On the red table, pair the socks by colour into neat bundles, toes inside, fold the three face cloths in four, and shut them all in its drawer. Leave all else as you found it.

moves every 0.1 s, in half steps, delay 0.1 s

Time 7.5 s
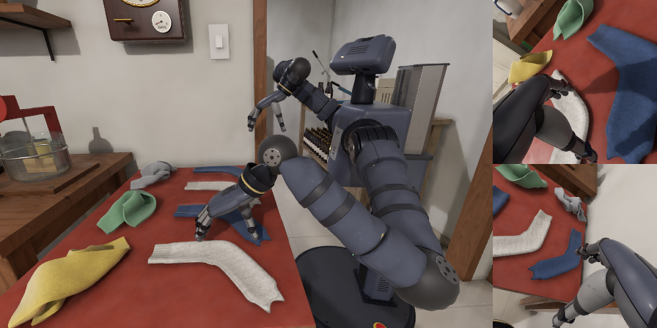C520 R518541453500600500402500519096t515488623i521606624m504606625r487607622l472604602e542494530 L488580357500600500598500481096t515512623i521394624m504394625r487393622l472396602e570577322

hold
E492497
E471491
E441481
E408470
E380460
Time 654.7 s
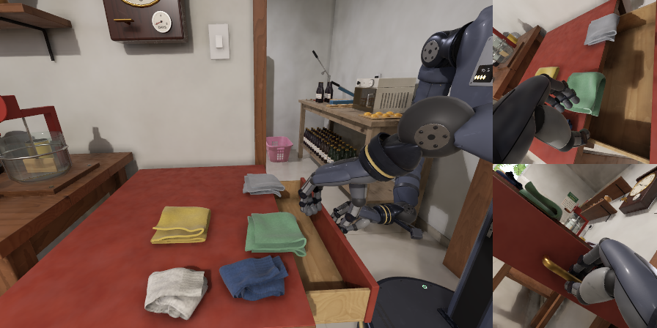C520 R571613402421562497439421497001t515537624i521553626m504554624r488557621l472553609e662562463 L539560344494600507566510425044t515483624i521423625m504424625r487423622l472421609e619514273

R516500503
R516500503
R516500503
R514500502
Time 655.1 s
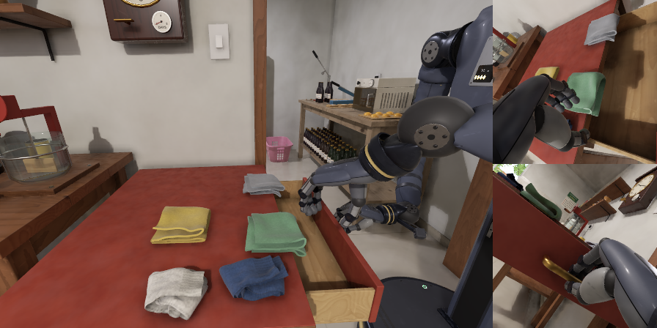C520 R573613402421562497438421497001t515537624i521553626m504554624r488557621l472553609e663562464 L539560344494600507566510425044t515483624i521423625m504424625r487423622l472421609e619514273

R514500502
R514500502
R514500502
R514500502
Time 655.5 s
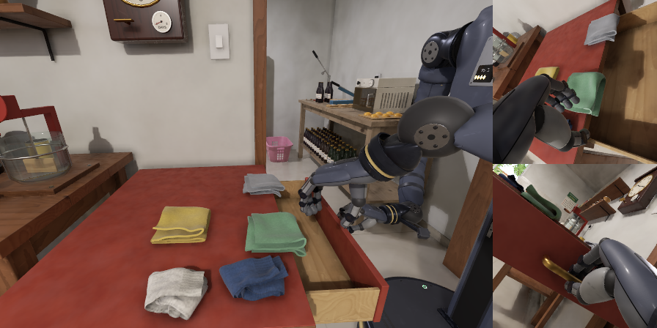C520 R576613402421562497438421497001t515537624i521553626m504554624r488557621l472553609e665562464 L539560344494600507566510425044t515483624i521423625m504424625r487423622l472421609e619514273

R514500502
R516500503
R516500503
R516500503
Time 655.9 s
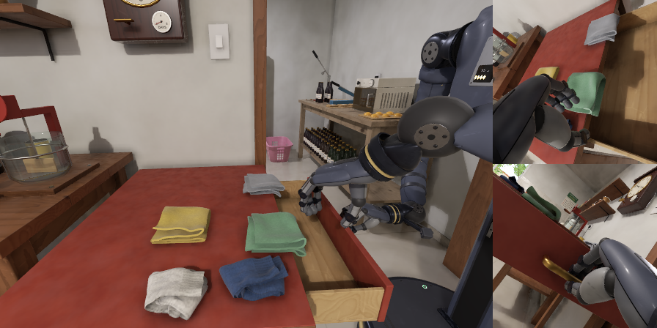C520 R578613402421562497439421497001t515537624i521553626m504554624r488557621l472553609e666562465 L539560344494600507566510425044t515483624i521423625m504424625r487423622l472421609e619514273

R514500502
R514500502
R514500502
R514500502
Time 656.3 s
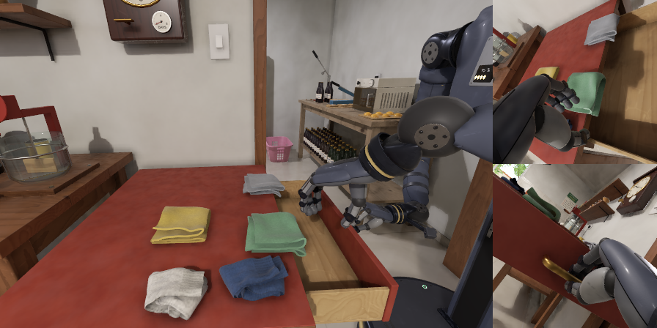C520 R581613402421562497439421497001t515537624i521553626m504554624r488557621l472553609e667561465 L539560344494600507566510425044t515483624i521423625m504424625r487423622l472421609e619514273

R516500503
R516500503
R514500502
R514500502
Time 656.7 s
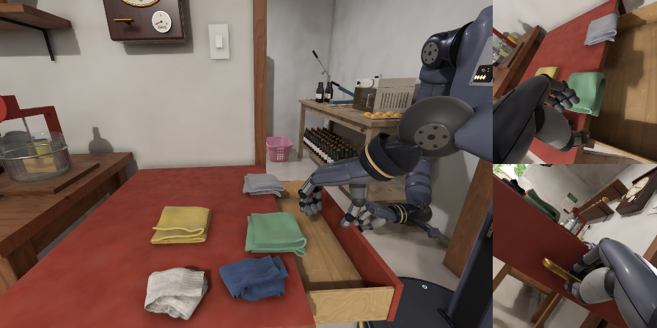C520 R583613402421562497438421497001t515537624i521553626m504554624r488557621l472553609e669561466 L539560344494600507566510425044t515483624i521423625m504424625r487423622l472421609e619514273

R514500502
R516500503
R516500503
R514500502
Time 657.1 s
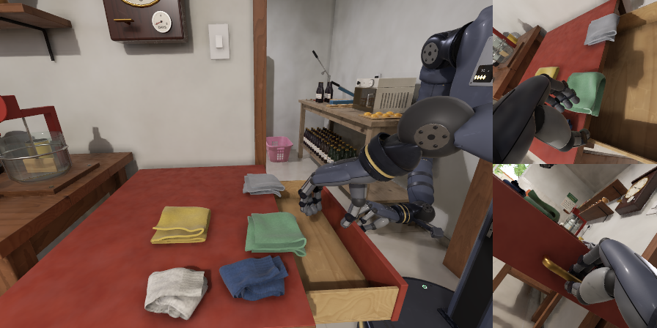C520 R586613403421562497439421497001t515537624i521553626m504554624r488557621l472553609e670561466 L539560344494600507566510425044t515483624i521423625m504424625r487423622l472421609e619514273

R514500502
R514500502
R516500503
R514500502
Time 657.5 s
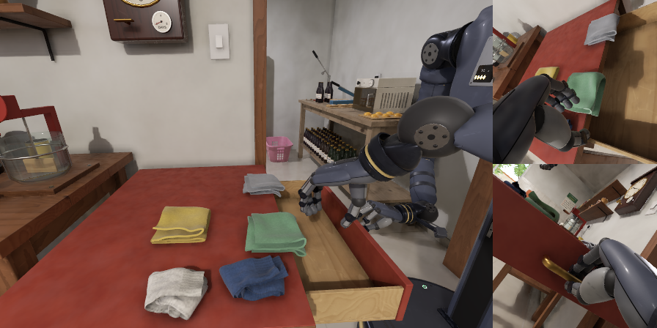C520 R588613403421562497439421497001t515537624i521553626m504554624r488557621l472553609e672560467 L539560344494600507566510425044t515483624i521423625m504424625r487423622l472421609e619514273

R514500502
R514500502
R516500503
R516500503
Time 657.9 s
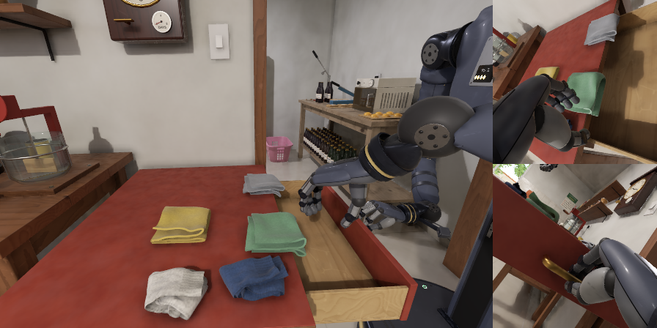C520 R590613403421562497439421497001t515537624i521553626m504554624r488557621l472553609e673560467 L539560344494600507566510425044t515483624i521423625m504424625r487423622l472421609e619514273

R516500503
R514500502
R514500502
R514500502
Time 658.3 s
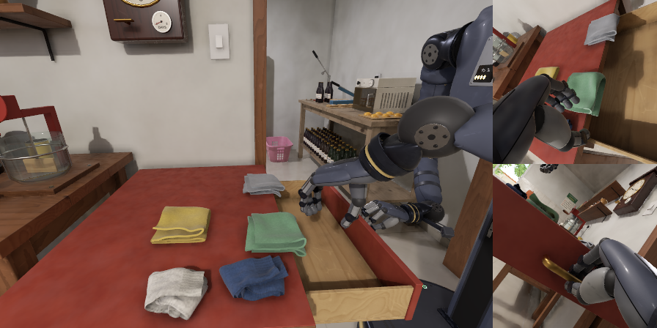C520 R593613403421562497438421497001t515537624i521553626m504554624r488557621l472553609e674560467 L539560344494600507566510425044t515483624i521423625m504424625r487423622l472421609e619514273

R514500502
R514500502
R516500503
R516500503
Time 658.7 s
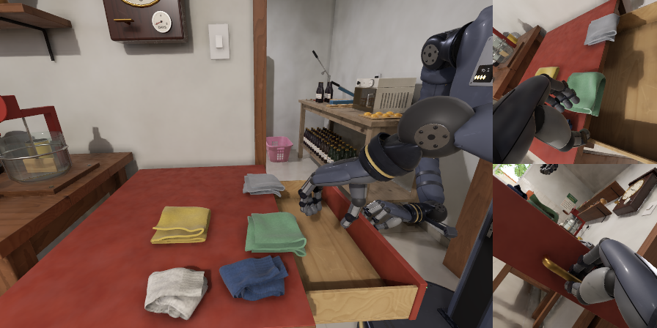C520 R595613403421562497439421497001t515537624i521553626m504554624r488557621l472553609e675559468 L539560344494600507566510425044t515483624i521423625m504424625r487423622l472421609e619514273

R516500503
R514500502
R514500502
R514500502
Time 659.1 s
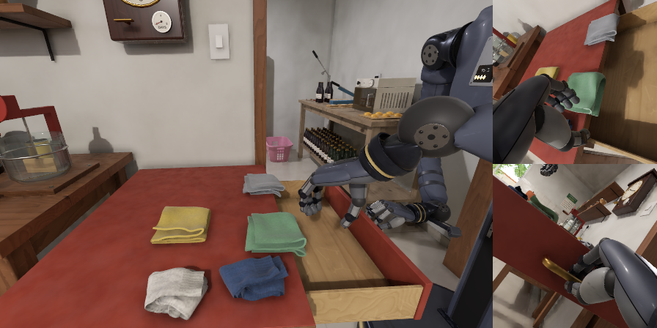C520 R598613403421562497439421497001t515537624i521553626m504554624r488557621l472553609e677559468 L539560344494600507566510425044t515483624i521423625m504424625r487423622l472421609e619514273

R514500502
R514500502
R514500502
R512500502
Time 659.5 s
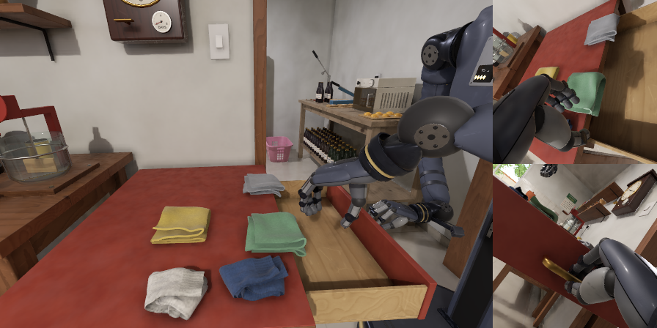C520 R600613403421562497439421497001t515537624i521553626m504554624r488557621l472553609e678559468 L539560344494600507566510425044t515483624i521423625m504424625r487423622l472421609e619514273

R510500502
R506500502
hold
hold
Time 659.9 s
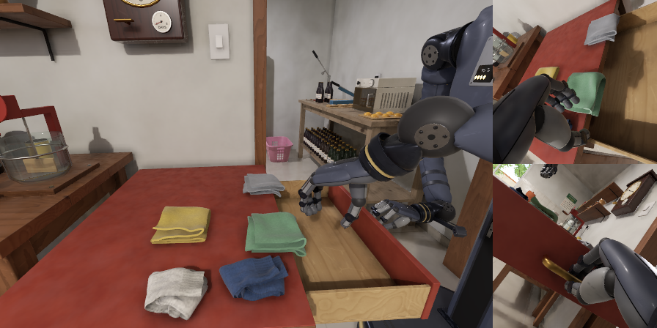C520 R601613403421562497439421497002t515537624i522553626m504554625r487557621l472553610e678559469 L539560344494600507566510425044t515483624i521423625m504424625r487423622l472421609e619514273

Rt502520492i499488495m500496498r500498499l500499500
Rt500502500i500499500m500499500r500499500l500499500
Rt500499500i500501500m500501500r500501500l500502500
Rt500498500i499502500m500503500r500503500l500503500
Rt500497499i500505500m500504499r500504500l500504500
Rt500494500i500511500m500507500r500507500l498510500
Rt500487499i500515497m500511500r500510500l500514500
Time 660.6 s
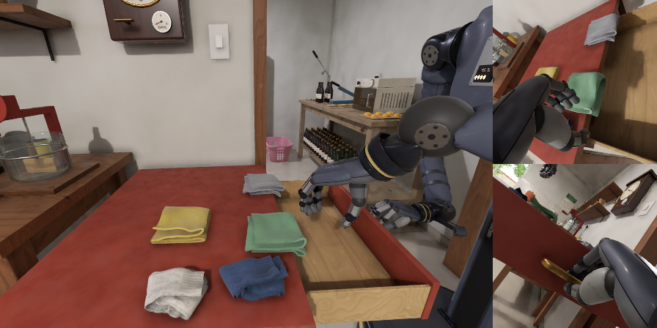C520 R602613403421562496438421497009t515534624i521557627m504558624r487560621l472556610e678558469 L539560344494600507566510425044t515483624i521423625m504424625r487423622l472421609e619514273

Rt500492500i499511496
Ri500507498r500504500l501508500
Ri500501500
Rt500501500i500499501
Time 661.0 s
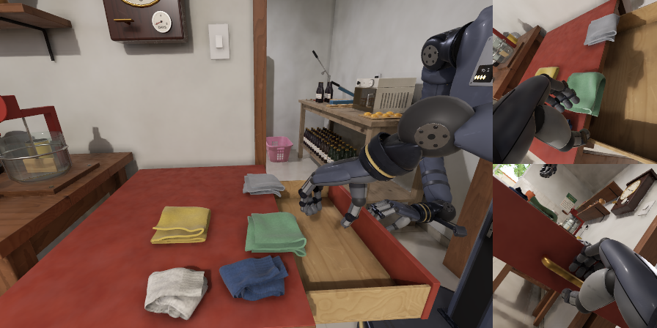C520 R602613403421562496438421497029t515524624i521570624m504568625r487569621l472570610e678558469 L539560344494600507566510425044t515483624i521423625m504424625r487423622l472421609e619514273

hold
hold
R508494500t500498500i500502500m500503500r500503500l500502500 L502500500m500499500l500499500
R518486503500498500500t500495500i500505500m500505500r500505501l500505500 L504500500502496502500t500501500i500499500m500498500r500499500l500498500
R526474505t500493500i500507500m500507500r500507500l500507500 L508500502504492504500
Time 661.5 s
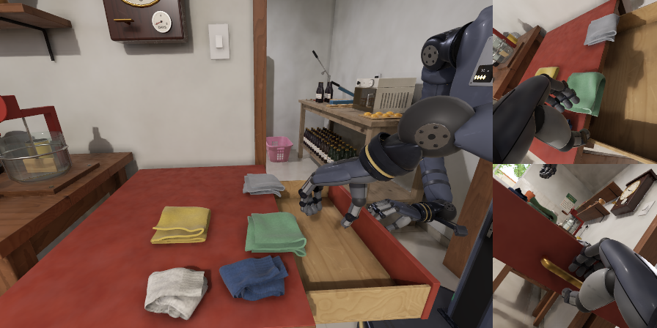C520 R603612404421562496438421497032t515523624i521570625m504570625r487571621l473573610e680558470 L539560344493599508566510426045t515483624i521423625m504423625r487423622l472421609e619514272

R526460509500498500500t500496500i500504500m500504500r500504500l500504500 L514500506506488506500t500503500i500497500m500498500r500497500l501498500
R520446515500496498500t500495500i500505500m500505500r500505500l500505500 L516502511510482510500i500498500
R509436520500496496500t500496500 L516504513514478514500t500504500i500497500m500497500r500497500l500497500
R501434524500498494500t500494500i500505500m500505500r500505500l500505500 L517506517515476519500m500498500
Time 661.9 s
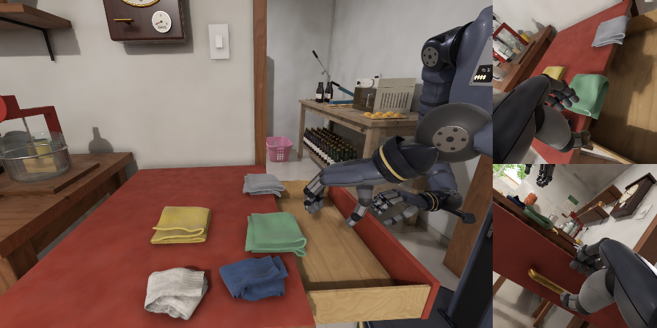C520 R607601406423563494437422495045t515517624i521577625m504577625r487577622l473580610e684553478 L542560346485598513574520435050t515486624i521421625m504421625r487420622l473418609e625516270

R497436526t500496500 L519508519513476518500t500503500i500497500m500497500r500497500l500497500
R489438530500500496500t500496500i500504500m500504500r500504500l500504499 L519512519513476518500
R477440533500500496500t500497500i500504500m500503500r500503500 L519514521513476520500t500503500i500497500m500497500r500497500l500497500
R467446537t500496500i500504500m500504500r500504500l500503500 L519516523511476520500
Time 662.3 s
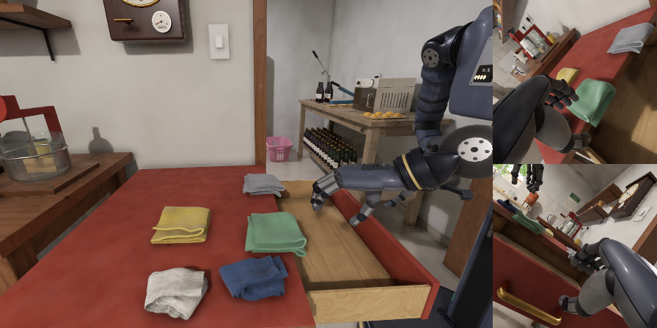C520 R605588412425566494434425495054t515512624i521581625m504581625r487582622l473584609e687548488 L545562350469593519580537452056t515489624i521418625m504418625r487417622l472415609e635526271

R461452539500500498500i500503500l500503500 L517516525511476522500t500502500i500498500m500498500r500498500
R455464539t500497500i500502500m500503500r500503500 L513520522509476522500
R449474536i500502500l500502500 L511522522507476522500t500502500i500498500m500498500r500498500l500499500
R437482538500504504500 L509524524507476524500
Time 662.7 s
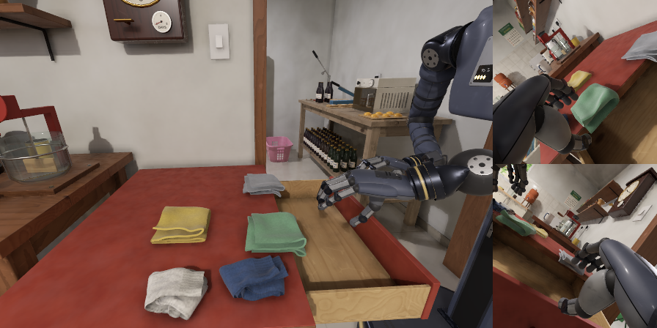C520 R596580421426567494433426495061t515509624i521585625m504585625r487585621l473588609e683544495 L548566355451585519580552470060t515491624i521416625m504416625r487415622l472413609e648543282

R433486534500504506500 L509524522507478524500e575576592
R455492523 L506518514503486516500e538536549
L502506506500494506500e496498498
Le473478469
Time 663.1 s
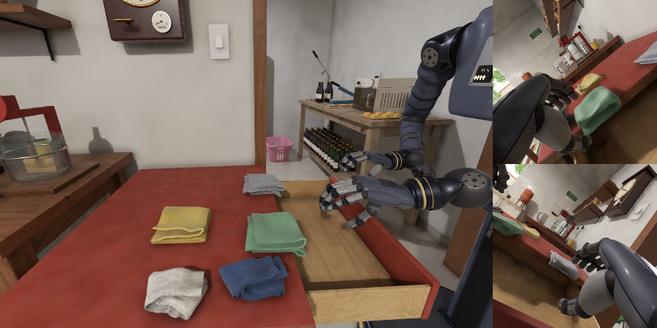C520 R586578426424565495435424496062t515509624i521585625m504585625r487586621l473588609e679545497 L549569359440578516576562480062t515492624i521415625m504415625r487414622l472412609e657551292

R494498500t500499500i500501500m500501500r500501500 L500502498500498502500i500499500m500499500r500499500l500499500e477480473
R464496513500502502500 L502510508502490510500e511514520
R429494526500504506500 L505522520503482518500
R413496529500504508500 L505528526503480520500
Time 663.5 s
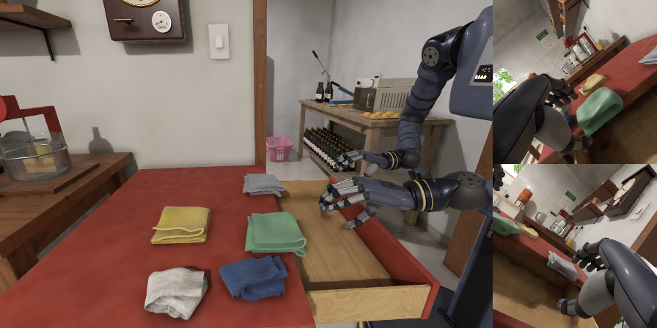C520 R579577428423564496436423497063t515508624i521586625m504586625r487586621l473588609e675546497 L549571360434574513572568486063t515492624i521414625m504414625r487413622l472411609e659554297

R413498525500502506500 L503528522501480520500
R413502519500500504500 L497528516501482518500
R415504515500500506500 L494530514501484516500e522520577
R417510515 L483526515500486514500e494512548
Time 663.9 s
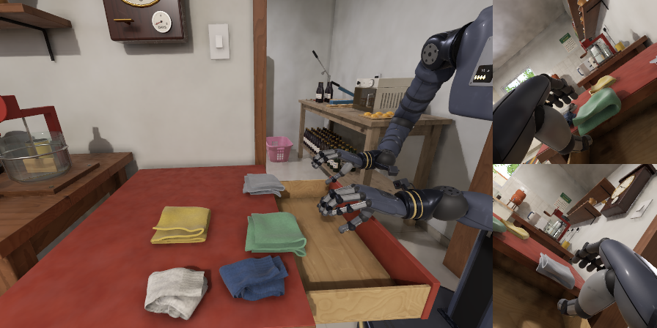C520 R560577433420560497440420497063t515508624i521586625m504586625r487586621l473588609e665549495 L548577364424564505564577496063t515492624i521414625m504414625r487413622l472411609e669561317

R418516513500500504500 L478524513500486512500e473508525
R424518510500500504500 L476520511500488510500e462504509
R434518506500500504500 L478516507500492508500e464502505
R454512503 L482512503500494506500
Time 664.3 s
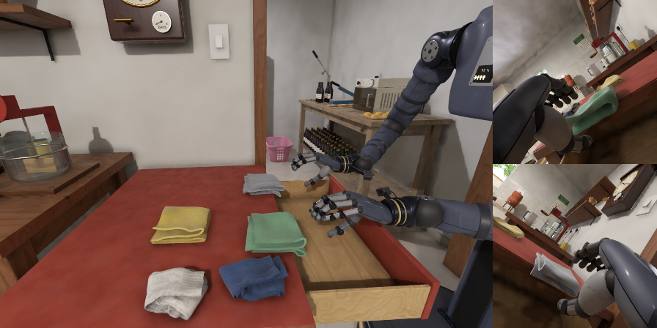C520 R544581435418558497442418498063t515508624i521586625m504586625r487586621l473588609e654552491 L543581366419558498558581502063t515492624i521414625m504414625r487413622l472411609e662562321

R474508501 L490508504
R490504502 L496504502
hold
hold
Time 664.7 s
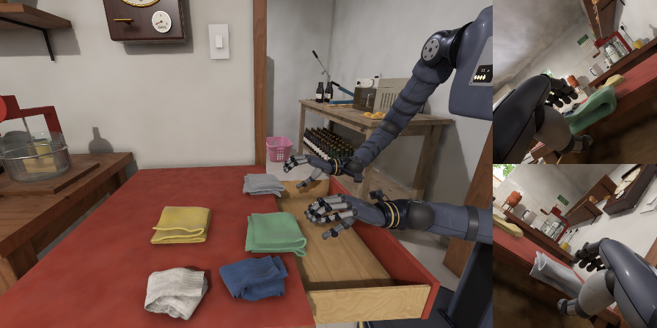C520 R540582436418558497442418498063t515508624i521586625m504586625r487586621l473588609e652552489 L542582367418557497557582502063t515492624i521414625m504414625r487413622l472411609e660563322

R492502498 L492502500e488500496
R480506499 L482504499e474498491
R464512499 L466508497e458496491
R452518498 L454512497e450496498
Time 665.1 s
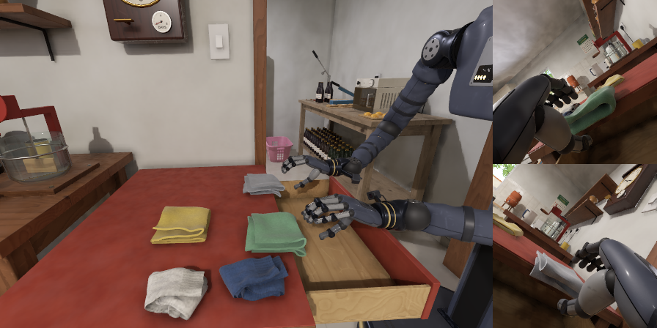C520 R536583436418558497442418498063t515508624i521586625m504586625r487586621l473588609e649553488 L538583366418557497557582502063t515492624i521414625m504414625r487413622l472411609e655562321

R444520496 L448514498
R446518496 L450514498
R460512499 L462510497
R476508499500500502500 L476506499
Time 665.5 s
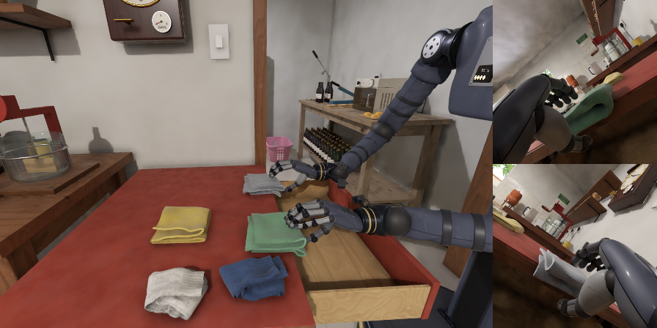C520 R525587435418558497442418498063t515508624i521586625m504586625r487586621l473588609e640554483 L528586366418557497557582502063t515492624i521414625m504414625r487413622l472411609e646561322

R490502500 L490502500
hold
hold
R500500500 L500500500
Rt500501500i500499500r500498500l500498500 Lt500498500i500503500m500503500r500503500l501502500
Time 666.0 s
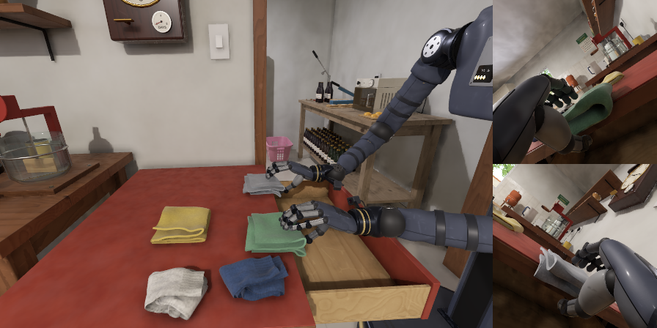C520 R524588435418557496443418498063t515508624i521586625m504586625r487586621l473588609e639554482 L527586366418557497557582502063t515492624i521414625m504414625r487413622l472411609e644561323

R498502500500500498500t500506500i500497500m500499500 L500502502498498500500t501494500m500501500l501503500
R498502502t500504500i500496500m500497500r500497500l500497500 L500504502t500497500i500503500m500503500l500501500
R498502502t500504500i500495500m500495500r500496500l500497500 L500506500t500497500i500502500m500501500r500504500l500503500
R498504500t500504500i500495500r500495500l500495500 L498504500t500491500i500506500m500504500r500506500l500506500
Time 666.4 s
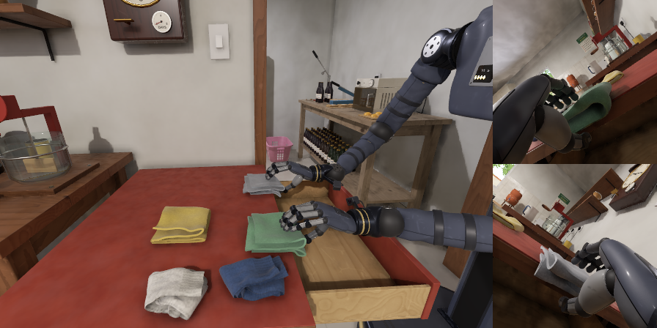C520 R524588435418558497442418498056t515512624i521582625m504583625r487583621l473585609e639554482 L526587366418557496557582502057t515488624i521417625m504416625r487417622l472414610e644561323

R498504498i500496500m500495500r500495500 L498504500t500496500i500505500m500505500r500505500l500504500
R498504500t500502500i500499500m500500501r500495500l500495500 Lt500496500i500505500m500505500r500505500l500503499
Rt501509499i500495500m500498500r500495500l500496500 L500504500t500499500i500504500m500505500l500503500
R500502500t500504500m500495500r500495500l500496500 L500504500t500497500i500505500m500505500r500505500l500504500
